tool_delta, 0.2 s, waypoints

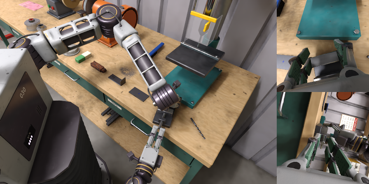R 96 664 375, 36 1 93, 5 -100 -1, 24. L 159 648 543, 24 77 60, 93 -1 -36, 70. Camera 698, 2 74 67, 100 -2 0

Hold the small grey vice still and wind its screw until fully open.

R500500498500500541500 L499499501501501501490
